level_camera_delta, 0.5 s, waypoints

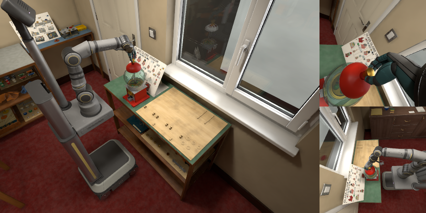R -194 736 1136, -1 100 -2, 30 2 95, 21, tips 12 24 104, 20 57 105, 6 57 105. Base. Camera 1920, 0 74 68, 100 0 0

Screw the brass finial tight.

R499500500500645498486t502515496i499493498m500491497 B500500500
